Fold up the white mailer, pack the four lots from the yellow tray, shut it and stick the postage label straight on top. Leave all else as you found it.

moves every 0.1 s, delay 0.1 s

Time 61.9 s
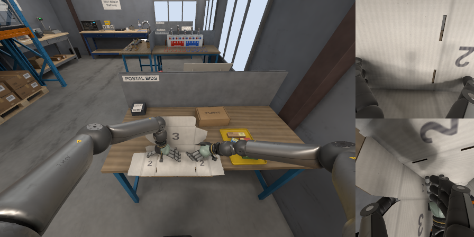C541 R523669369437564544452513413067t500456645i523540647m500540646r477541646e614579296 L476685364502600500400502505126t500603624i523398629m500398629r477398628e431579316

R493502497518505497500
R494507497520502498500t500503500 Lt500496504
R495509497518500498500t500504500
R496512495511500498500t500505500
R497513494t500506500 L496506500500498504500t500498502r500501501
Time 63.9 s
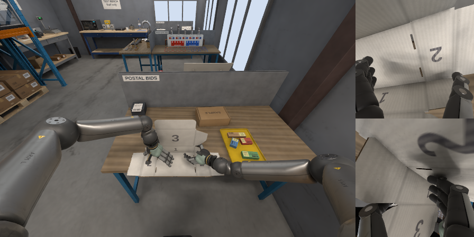C541 R522673369446549568444540427068t500454645i523535646m500539646r477540646e612589293 L468674357508599507406505534126t500588638i523412638m500412638r477411637e409570313

L490496500502509498500t500494504i500506504m500507504r500506504
Rt500502500 L490496501501510499500t500495503i500506504r500506504
L490496501501510499500t500494503i500507504m500505503r500506503
Ri500505501 L489496503502510499500i500506503m500505502r500506503
L488496504502510498500t500494502i500503501m500502501r500503501
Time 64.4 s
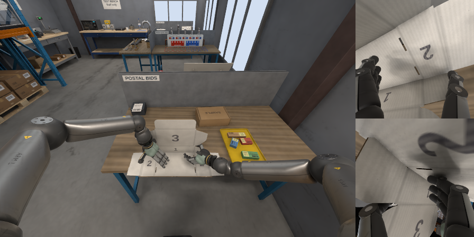C541 R522673369446549568444540427069t500453645i523535646m500539646r477540646e613589293 L463672357512599508414506550126t500581642i523420643m500420643r477419643e403567311

L488496505502510498500t500502499m500499500r500499500
L488497505502509498500t500500501i500503502m500502501r500501501
L488498506501509499500t500499501m500503502r500503502
L488499506501508499500t500496502i500503502m500505503r500505503
L494499503501505499500t500494502i500505501m500504502r500505502
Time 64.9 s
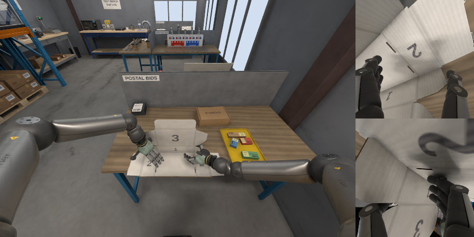C541 R522673369446549568444540427068t500453645i523535646m500539646r477540646e613589293 L457670360516598509424507565126t500579643i523424646m500423645r477422645e398565308

Lm500505501r500505501
hold
Lt500499500
Li500501500
L500500500t500499500i500499500
Li500499500
L500501500i500499500
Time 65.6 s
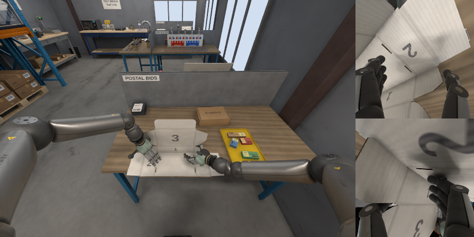C541 R522673369446549568444540427068t500453645i523535646m500539646r477540646e613589293 L455670361517598509427507568126t500573645i523429647m500429647r477429647e397565308

hold
L500500499i500501500
hold
Lr500501500
L497499502501504499500t500499500
L494499505502509498500t500494502i500503501m500503501r500504501
L491500507503511498500t500499500i500502500m500502500r500502500
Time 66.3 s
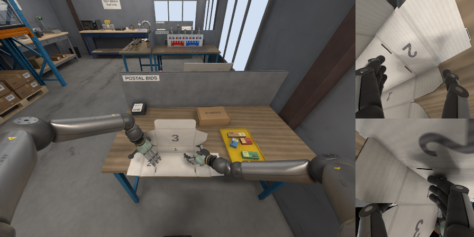C541 R522673369446549568444540427068t500453645i523535646m500539646r477540646e613589293 L455671361518598509429507570125t500572645i523429647m500429647r477430647e396565308

Rt500501500 L491500507503512498500t500497499i500505500m500505500r500505500
L492500506503512497500t500498499e499496501
L494500506503512497500i500504500m500504500r500504500e500496501
L495500504503512497500t500497500i500504500m500504500r500504500e499498500
Rt500502500 L496500502503512498500t500497500i500504500m500504500r500504500e499502500
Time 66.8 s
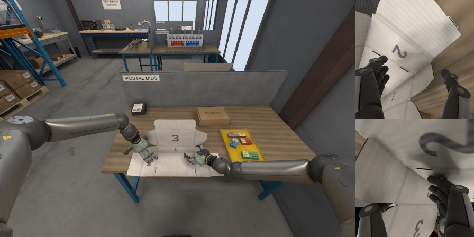C541 R522673369446549568444540427069t500453645i523535646m500539646r477540646e613589293 L451671365525597509446506584115t500568645i523435647m500435647r477435647e395563307

L497500501503512498500t500497500i500504500m500504500r500504500e498502498
L499501501504513497500t500496500i500504500m500504500r500504500
L500502499504514497500i500504500m500504500r500504500
L500502498504514497500t500496500i500504500m500504500r500504500
L501502498504515496500t500494500i500504500m500504500r500504500
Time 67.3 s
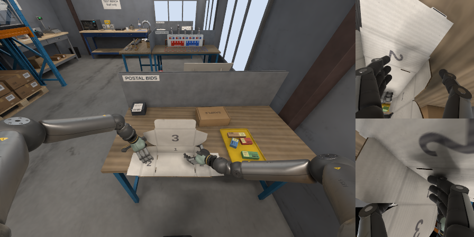C541 R522673369446549568444540427069t500453645i523535646m500539646r477540646e613589293 L450671366531595509466502594106t500564646i523440647m500440647r477441647e393564306

L501503498505515497500t500496500i500504500m500504500r500504500
L501502496503514498500t500494500i500504500m500504500r500504500
Rt500501500 L502500493501513498500t500497500i500504500m500504500r500504500
L502497487497512500500t500494499i500504500m500504500r500505500
L502495478494511502500t500492499i500504500m500504500r500505500
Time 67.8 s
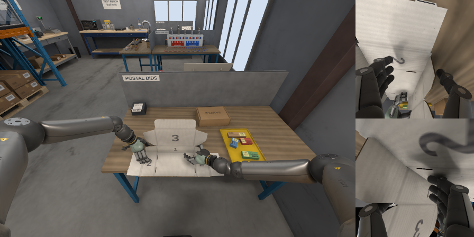C541 R522673369446549568444540427069t500453645i523535646m500539646r477540646e613589293 L451672365538592505494497600093t500557646i523446647m500446647r477447647e392564305

L504494476493510503500t500491500i500504500m500504500r500505500
Rt500502500 L505495478493509503500t500503500i500504500m500504500r500505500e513489510
L512495483492508503500i500505500m500504500r500505500e521492513
L523495487492507504500i500505500m500505500r500505500
L535496492497504503500i500505500m500505500r500505500
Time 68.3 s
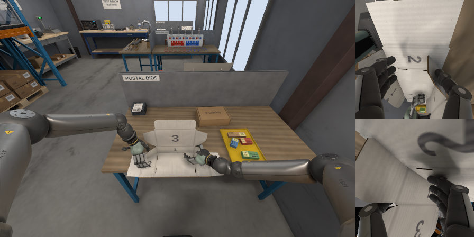C541 R522673369446549568445540427069t500453645i523535646m500539646r477540646e613589293 L453670354533594487512509599086t500555645i523452647m500452647r477454647e398559309

L543496498505501500500i500505500m500505500
L540499503513497500500t500494500i500501500m500501500r500501500
L531502507520492501500t500485500i500504500m500504500r500504500
L524507513522490501500t500475498i500509499m500509499r500510499
L522510518523489501500t500469495i500515498m500515498r500515498
